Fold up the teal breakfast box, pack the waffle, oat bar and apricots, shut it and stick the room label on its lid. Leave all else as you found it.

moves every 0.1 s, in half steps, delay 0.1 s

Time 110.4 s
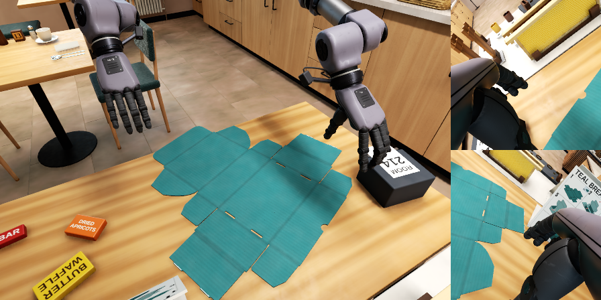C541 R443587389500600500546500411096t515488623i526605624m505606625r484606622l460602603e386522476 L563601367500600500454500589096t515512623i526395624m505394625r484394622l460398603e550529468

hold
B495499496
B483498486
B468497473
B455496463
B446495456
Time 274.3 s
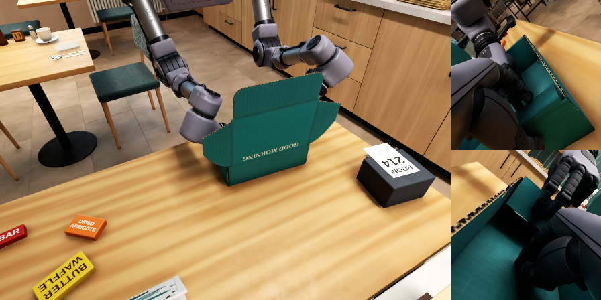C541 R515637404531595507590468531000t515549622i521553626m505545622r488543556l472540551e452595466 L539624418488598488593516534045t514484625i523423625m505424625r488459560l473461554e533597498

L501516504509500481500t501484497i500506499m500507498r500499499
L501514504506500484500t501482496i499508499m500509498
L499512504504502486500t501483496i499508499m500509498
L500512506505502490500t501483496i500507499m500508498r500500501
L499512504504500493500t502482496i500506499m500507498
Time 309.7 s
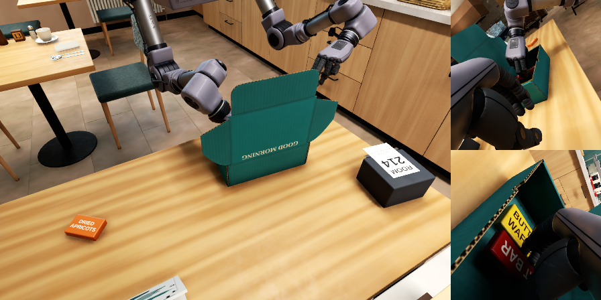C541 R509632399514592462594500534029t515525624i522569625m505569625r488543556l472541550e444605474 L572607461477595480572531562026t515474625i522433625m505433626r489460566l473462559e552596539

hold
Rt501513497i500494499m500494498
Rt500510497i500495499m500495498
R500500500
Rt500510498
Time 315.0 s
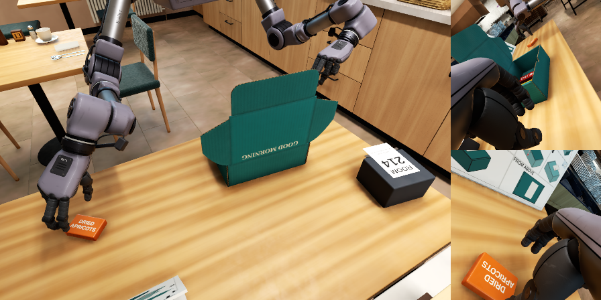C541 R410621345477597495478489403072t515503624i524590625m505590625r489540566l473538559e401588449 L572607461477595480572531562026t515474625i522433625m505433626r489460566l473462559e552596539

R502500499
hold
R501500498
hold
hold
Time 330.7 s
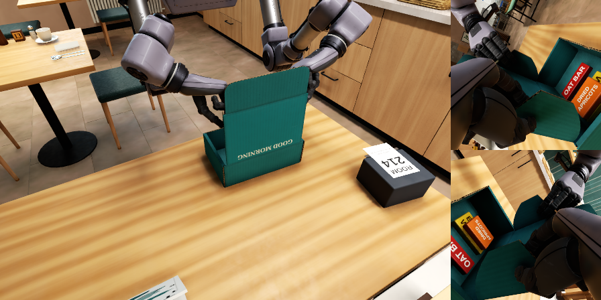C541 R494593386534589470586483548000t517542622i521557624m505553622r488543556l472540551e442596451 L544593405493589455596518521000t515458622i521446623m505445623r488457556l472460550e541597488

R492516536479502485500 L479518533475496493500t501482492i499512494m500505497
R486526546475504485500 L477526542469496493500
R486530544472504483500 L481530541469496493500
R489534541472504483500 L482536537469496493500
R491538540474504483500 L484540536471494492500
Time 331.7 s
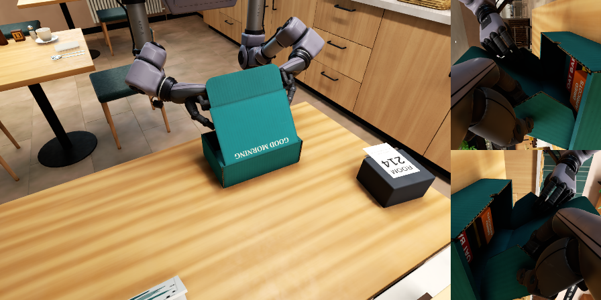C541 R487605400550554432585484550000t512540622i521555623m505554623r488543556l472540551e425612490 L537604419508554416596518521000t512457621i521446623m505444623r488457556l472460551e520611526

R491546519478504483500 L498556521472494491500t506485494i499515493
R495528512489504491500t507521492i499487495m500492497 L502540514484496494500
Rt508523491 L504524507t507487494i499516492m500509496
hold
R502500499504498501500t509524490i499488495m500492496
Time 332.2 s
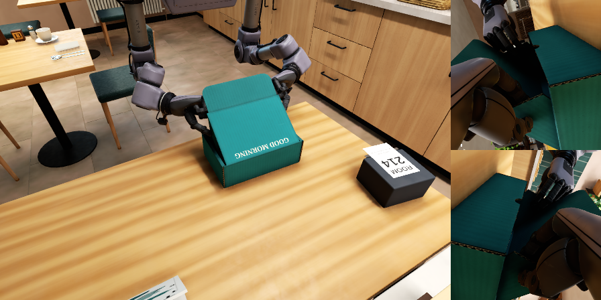C541 R486613403552535422585484550000t510539623i521552623m505552623r488543556l472540551e417611503 L536612423514535408596518521000t511456621i521445624m505443624r488457556l472460551e518611541

Lt508485494m500507497
Lt509483494i499516493m500508497
Rt510524490m500491495
Lt506487495i499512494m500506497
Lt502496498i500504498m500502499
Lt499500500i500500499m500499500
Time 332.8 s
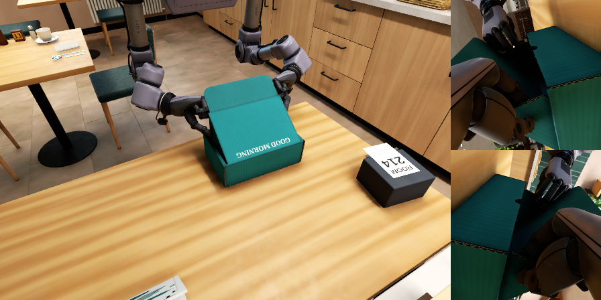C541 R486613403553535423585483550000t511540623i521552624m505553623r488543556l472540550e416611502 L537612423514535408596517521000t512458622i521446624m505444624r488457555l472460551e518611542

Lt500500499i500499500
Rt511524489i499488494 Lt500500499i500499500m500499500
Rt510521491i499489494m500492496l500501500 Lt501500499i500499500m500499500
Rt511522490i499488494m500491495 Lt501501500i500498500m500497500
Rt510524489 Lt501501500
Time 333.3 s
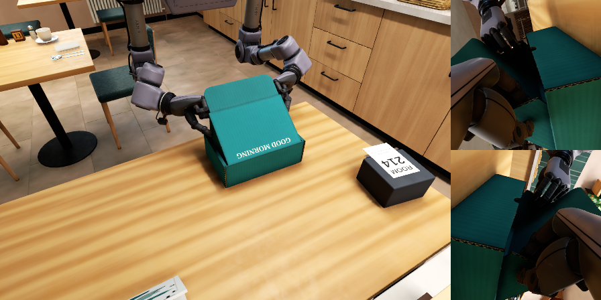C541 R486613403553536423585483550000t512540623i521552623m505553624r488543556l472540550e416611502 L537613423514537408596517522002t511461622i521445623m505443624r488457556l472460551e518611542

Rt510524489 L497498505501500502500i500499500
L482492530502500506500t501502500i500499500m500498500
L467484558503500512500t500501500m500499500
L482478568508500514500t501505501i500495501m500496500r500502503l500501503
L512474561515500514500t502504501m500498500r500502504l500501504
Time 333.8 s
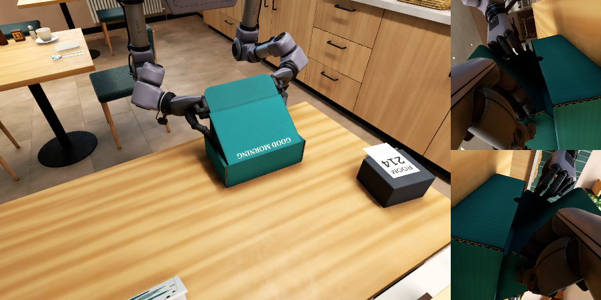C541 R486613403553536423585483550000t513540623i521552623m505553624r488543556l472540550e416611502 L533611429513539409595521522009t512465622i521443623m505439624r488457556l472460551e514610547

L548472548520502513500t502508501i501493501m500495500r500501505l501502505
R502502501 L567474535522504512500t502504501i500496501m500498501r500501506l500501505
L566478505523506514500t501506501i501494501m500495501r500501505l500501504
L558482479522508517500t501503501i500497501m500498501r500501504l500500503
L551486462520510517500t501505500i501494500m500495500
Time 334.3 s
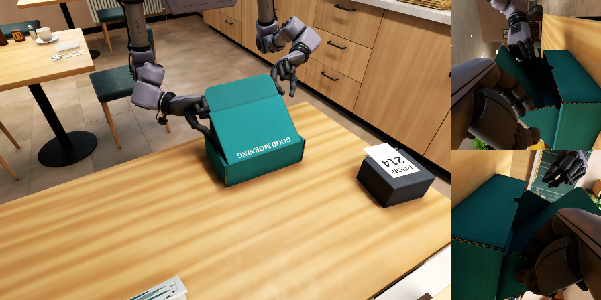C541 R486613403553536423585483550000t513540623i521552623m505553624r488543556l472541550e416611502 L543605440504556417593529524022t514472624i522435625m505434625r489460564l473462558e546607559

L548488459521512515500t500501500i500499500m500499500
Rt510523489m500490495 L541488455521514515500t500504500i500496500m500496500
L533488449523518514500t500502500i500499500m500499500
L523488437523522514500t500505500i500495500m500495500
L516488427524526512500t500501500i500499500m500499500
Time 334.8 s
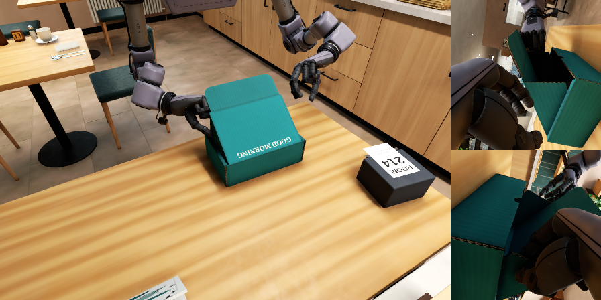C541 R486613403552536423585483550000t514540623i521552623m505554624r488543556l472541550e417611502 L554603429486571431591537520033t515477624i523429625m505429625r489460566l473462559e570601540

L505490424524528510500t500504500i500496500m500496500
L498492423522528510500t500501500i500499500m500499500
Rt510523490i499487493 L487496427519526509500t500505500i500495500m500495500
L474500435516522506500t500501500i500499500m500499500
L459506445509518503500t500504500i500496500m500496500
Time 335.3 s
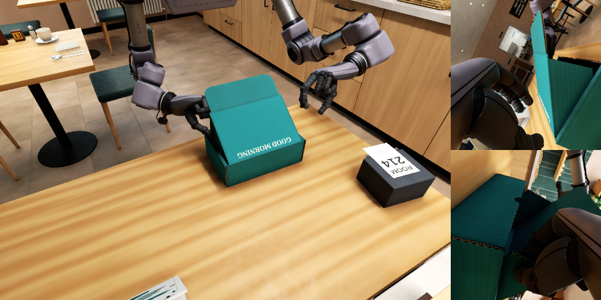C541 R486613403552536423585483550000t514540623i521552623m505554624r488543556l472541550e417611502 L555601410463580453589545505041t515481624i523425625m505425625r489460566l473462559e566596502

L447510453505516503500t500501500i500499500m500499500
L439514457502514501500t500505500i500496500m500496500
L438514458502512501500t500501500i500499500m500499500
L436516459502512501500t500504500i500496500m500496500
L436514459500512500500t500501500i500499500m500499500
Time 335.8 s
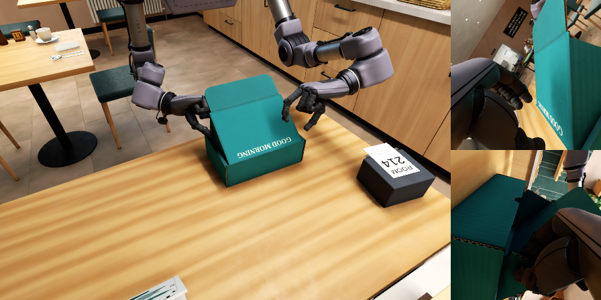C541 R486613403552536423585483550000t515540623i521552623m505554624r488543556l472541550e417611502 L540604398454581463588547494050t515485624i523421625m505421626r489460566l473462559e553589483

L436514460500512500500t500504500i500496500m500496500
L439514462501512502500t500501500i500499500m500499500
L450516471t500504500i500496500m500496500
L461520480500502500500t500501500i500499500m500499500
L467522487t500504500i500496500m500496500
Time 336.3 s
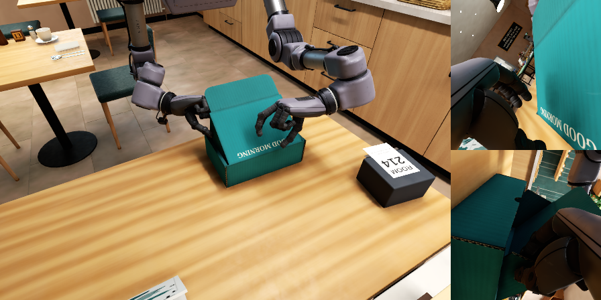C541 R486613403552536423585483550000t515540623i521552623m505554624r488543556l472541550e417611502 L524608388449580469586549485056t515489624i524418625m505417626r489460566l473462559e543581471

L468520491t500501500i500499500m500499500
Rt508523490 L470522498t500505500i500496500m500496500
L475524507t500507500i501494500m500494500
L486516508t501510500i501491500m500491500
Lt501511500i501490500m500489500
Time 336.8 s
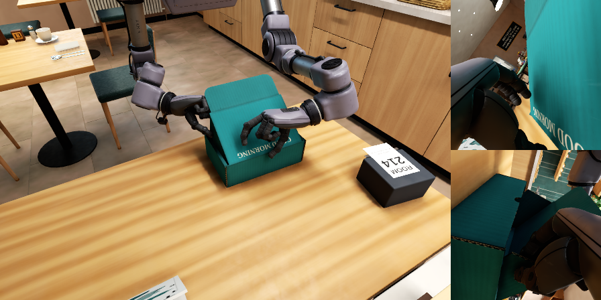C541 R486613403552536423585483550000t515540623i521552623m505554624r488543556l472541550e417611502 L516614386449580469586549485067t514494624i524412626m505412626r489460566l473462559e538581470

Lt500508500i501492500
hold
hold
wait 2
L501500502
hold
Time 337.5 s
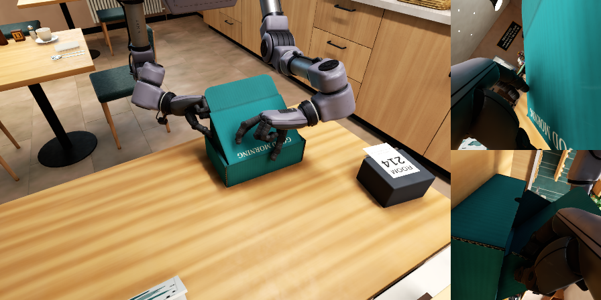C541 R486613403552536423585483550000t515540623i521552623m505554624r488543556l472541550e417611502 L515614387449580469586549485089t515505624i525401626m505401626r489460566l473462559e538582471

hold
Rt507523490
hold
Rt504512496i499493497m500495498
Rt501500500i500499500m500499500
Rt501500500i500501500m500501500
Rt501500500
Rt501500500i500501500m500501500
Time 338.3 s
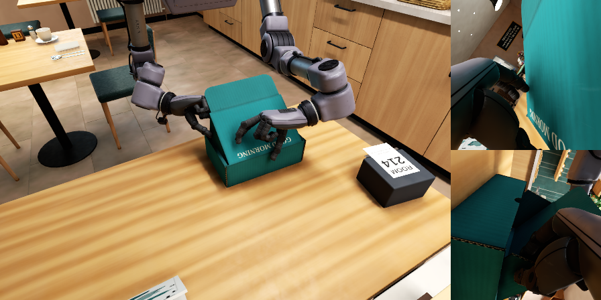C541 R486613403552536423585483550001t515538624i521553624m505555624r488543556l472541550e417611502 L515614387449580469586549485089t515505624i525401626m505401626r489460566l473462559e538582471

Ri500502500m500501500
Rt501496499i500505500m500505500
Rt501494499i501506501m500505500r500498504l500499504
Rt500493500i500506502m500505501r500497506l501497505
R500500500t500496501r500497507l501498506
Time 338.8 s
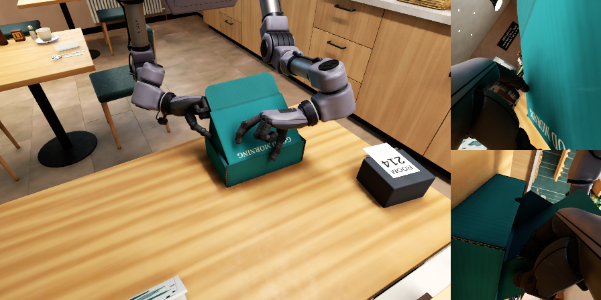C541 R486613403553537423585483550009t516534624i521558624m505559624r488542557l472540551e417611502 L515614387449580469586549485089t515505624i525401626m505401626r489460566l473462559e538582471

R492494517504496499500i500503501m500503501r500499506l500499505
R481486547509492495500i500502500l500500504
R462480555513490496500t500498500i500504500m500504500 L499508502
R446476537518490499500r500500501 L499518504500502500500i500501500
R435472507522492504500 L499526504
